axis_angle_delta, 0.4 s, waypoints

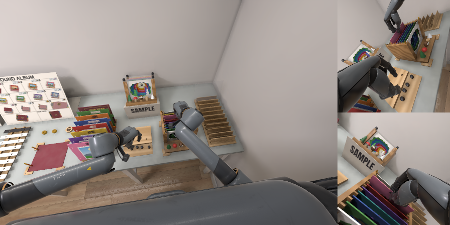R 526 -116 160, 20 0 -98, 98 10 19, 0, tips 16 41 122, 24 53 124, 6 52 124, -14 42 56. L 406 122 138, 0 -1 -100, -82 57 0, 12, tips 17 -26 123, 25 -67 124, 6 -43 74, -13 -40 66. Base. Head -8 55. Camera 121 -10 776, 57 -8 -82, -14 -99 0

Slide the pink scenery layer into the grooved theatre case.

right position: 0.0 0.0 -0.5; rotation: 0.02 0.06 1.00 0.4; gripper: 0.0; thumb: 0.2 1.0 -0.3; index: 0.0 -0.5 -0.2; middle: 0.0 -0.5 -0.2; ring: 0.0 0.0 0.1
left position: 0.0 0.0 0.0; thumb: 0.0 0.0 0.0; index: 0.0 0.0 0.0; middle: 0.0 0.0 0.0; ring: 0.0 0.0 -0.1
base: 0.0 0.0 0.0
